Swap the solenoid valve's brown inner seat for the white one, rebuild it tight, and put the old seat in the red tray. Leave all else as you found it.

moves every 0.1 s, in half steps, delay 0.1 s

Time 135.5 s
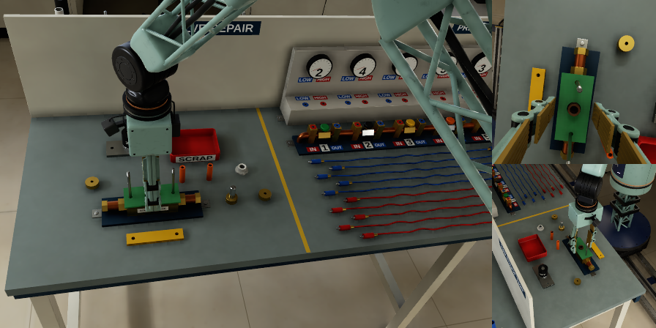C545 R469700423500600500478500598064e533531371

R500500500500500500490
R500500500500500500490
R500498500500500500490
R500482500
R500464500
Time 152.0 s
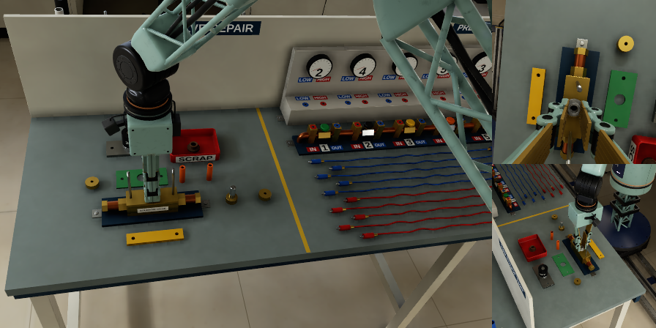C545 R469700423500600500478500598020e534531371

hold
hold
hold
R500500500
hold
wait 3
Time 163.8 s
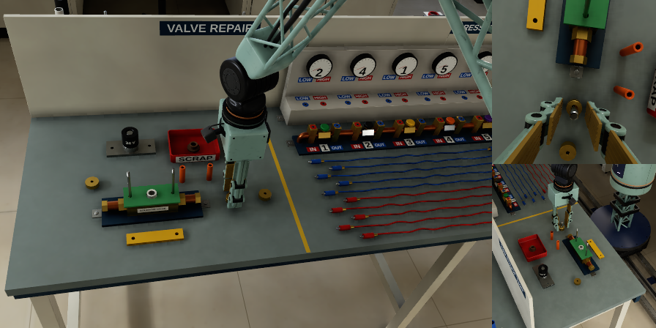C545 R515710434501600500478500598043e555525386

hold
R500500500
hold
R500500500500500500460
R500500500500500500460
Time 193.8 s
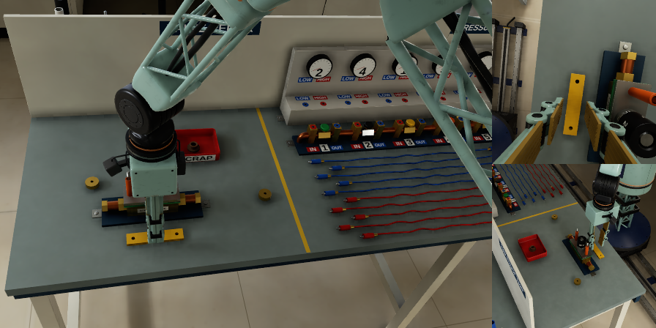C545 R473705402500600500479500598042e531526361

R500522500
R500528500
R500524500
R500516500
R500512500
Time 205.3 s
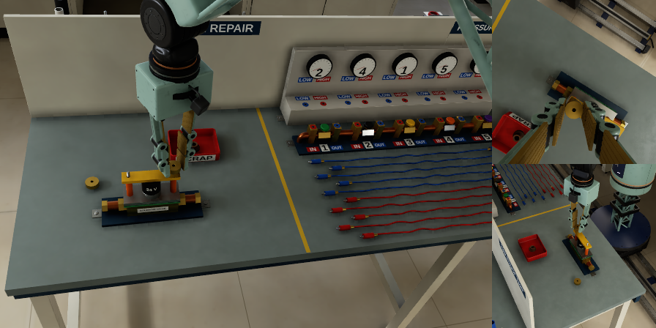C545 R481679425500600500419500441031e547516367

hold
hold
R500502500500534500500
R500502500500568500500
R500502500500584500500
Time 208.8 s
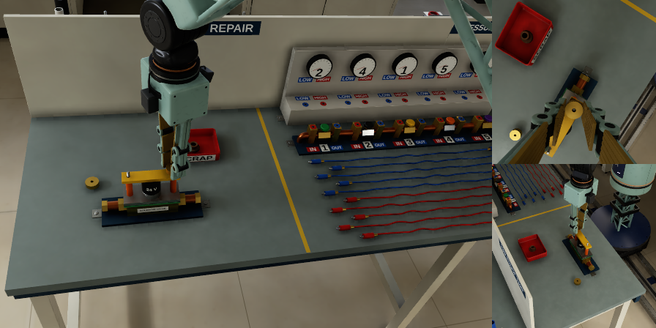C545 R481680425500600500550500413031e547516367

R500502500500584500500
R500502500501584502500
R500502500500586500500
R500502500500586500500
R500502500500580500500
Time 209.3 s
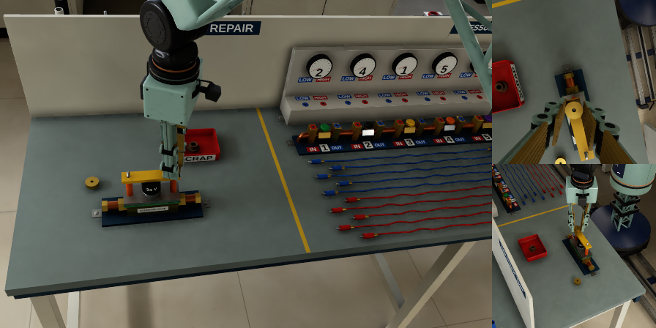C545 R481680425500600500475500403031e547516367

R500502500500550500500
R500502500500518500500
hold
hold
R500502500500466500510
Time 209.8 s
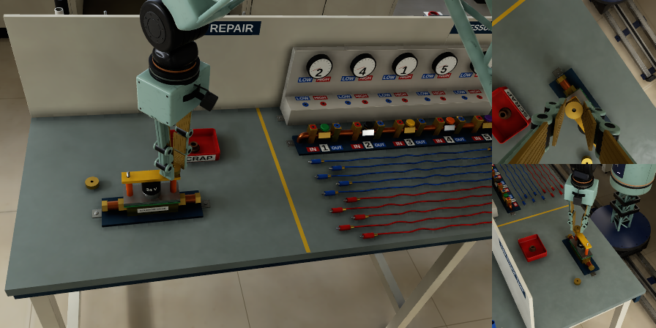C545 R481680425500600500448500415031e547516367

R500502500500432500500
R500502500500416500500
R500502500500414500500
R500500500500414500500
R500498500500414500500
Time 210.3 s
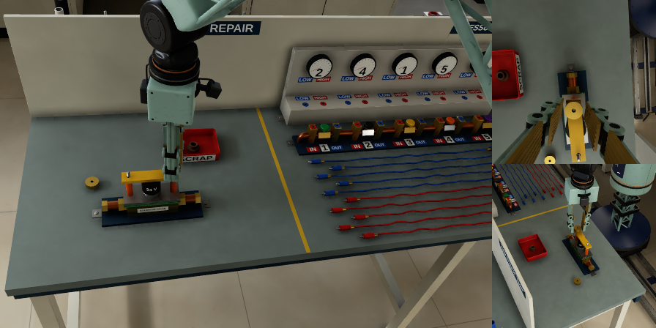C545 R481680425500600500506500400041e547516367

R500498500500416500500
R500498500500418500500
R500500500500416500500
R500500500500416500500
R500500500500418500500
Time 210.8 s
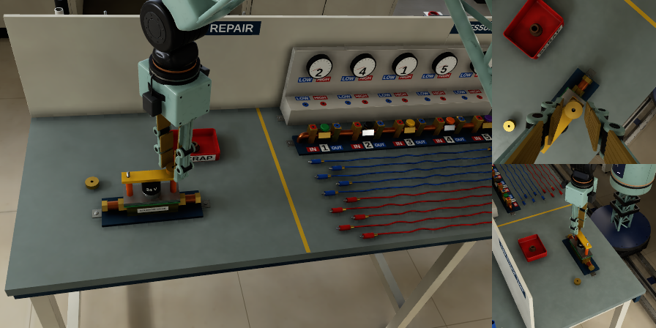C545 R481680425500600500574500433041e547516367

R498500501500416500500
R500500500500416500500
R500500500500418500500
R500500500500416500500
R500500500500416500500
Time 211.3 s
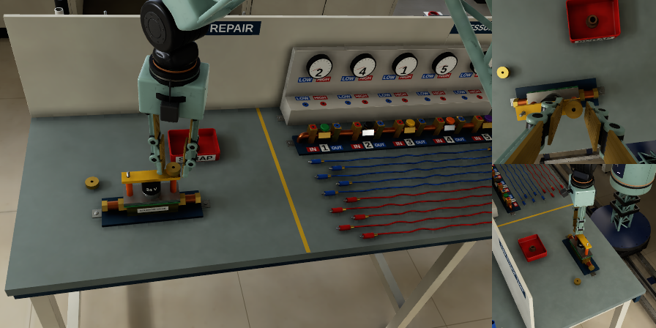C545 R481680425500600500600500503041e547516367

R500500500500416500500
R500500500500418500500
R500500500500418500500
R500500500500416500500
R500500500500416500500
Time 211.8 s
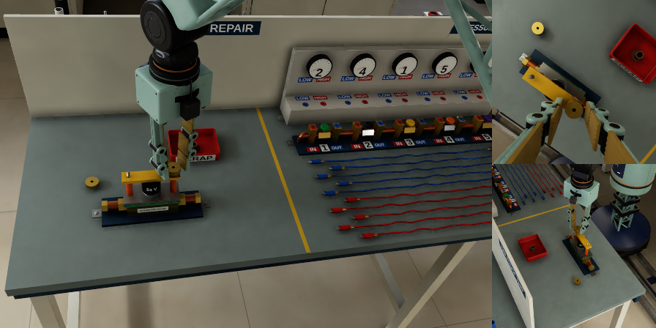C545 R481680425500600500570500571041e547516367

R500500500500416500500
R500500500500418500500
R500498500500416500500
R500500500500416500500
R500500500500416500500
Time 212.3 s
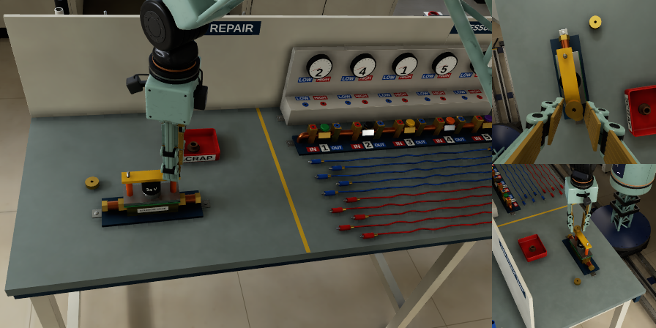C545 R481680425500600500501500600041e547516367

R500500500500418500500
R500500500500418500500
R500500500500416500500
R500500500500416500500
R500500500501418502500
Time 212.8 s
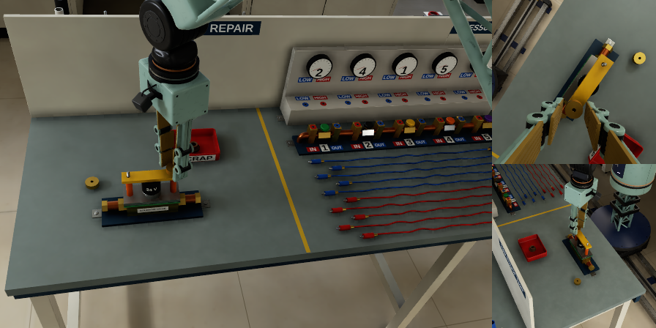C545 R481680425500600500431500573041e547517367

R500500500501418502500
R502500499500416500500
R500500500500416500500
R500500500500416500500
R500498500500428500460
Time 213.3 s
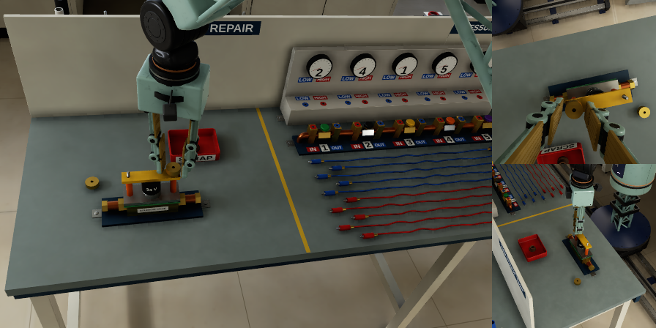C545 R481680425500600500400500505041e547516367

R500498500500484500500
R500500500500546500500
R500500500500580500500
R500500500500586500500
R500500500500586500500
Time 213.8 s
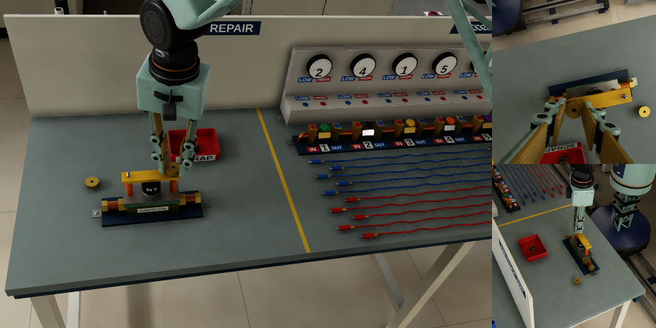C545 R481680425500600500402500522031e547516367

R500500500500584500500
R500500500500584500500
R500500500500584500500
R500500500500584500500
R500500500500584500500
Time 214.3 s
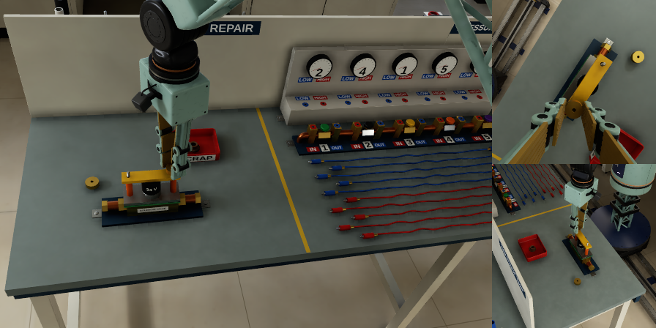C545 R481680425500600500445500584031e547516367

R502500499500582500500
R502500499500582500500
R502500499500584500500
R502500499500584500500
R502500499500584500500
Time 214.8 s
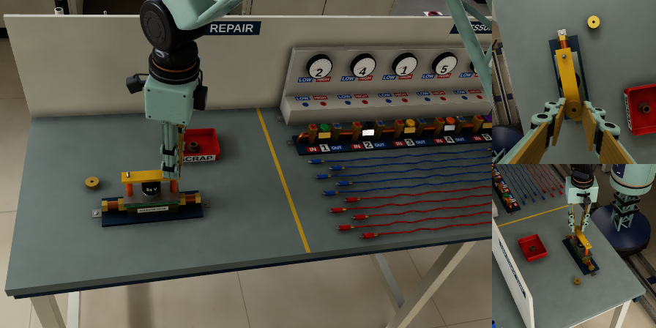C545 R481680425500600500518500598031e547516367

R502500499500584500500
R502500499500584500500
R502500499499582498500
R502500499499584498500
R502500499500584500500
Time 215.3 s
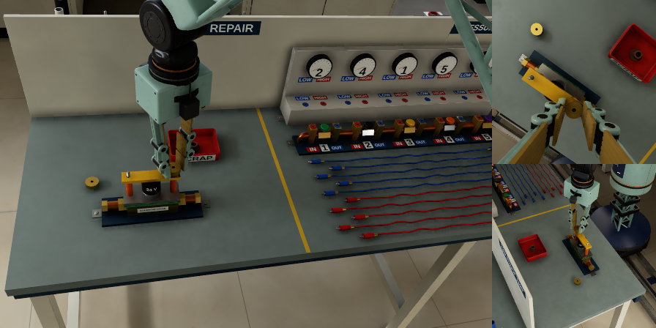C545 R481680425500600500581500559031e547516367

R502500499500584500500
R502500499500584500500
R502500499498584501500
R502500499500582500500
R502500499500582500500
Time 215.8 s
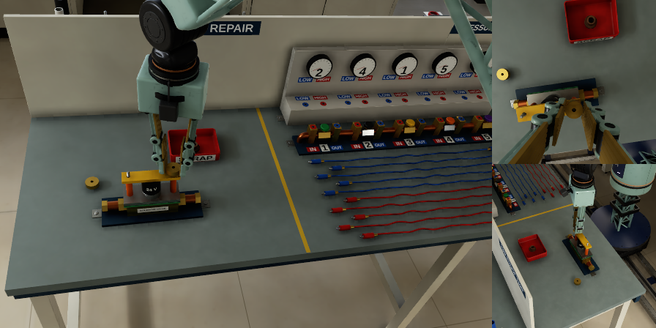C545 R481680425500600500599500486031e547516367

R500500500498584501500
R500500500498584501500
R500500500500584500500
R499500498502584499500
R499500498500584500500
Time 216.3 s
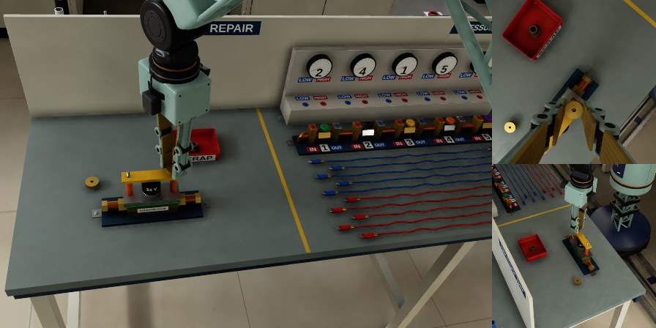C545 R481680425500600500561500421031e547516367

R500500500498582501500
R500500500499582503500
R500500500500584500500
R500500500500584500500
R500500500500584500500
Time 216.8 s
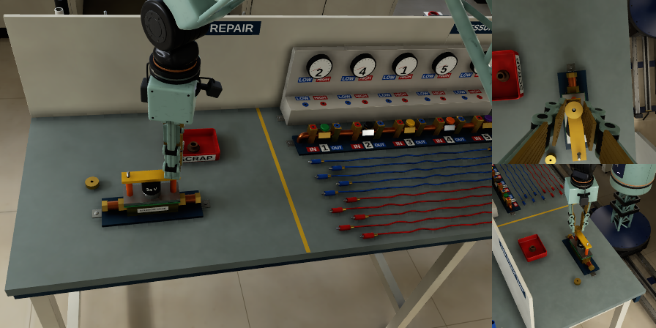C545 R481680425500600500490500401031e547516367

R500500500500578500500
R500500500500550500500
hold
hold
hold
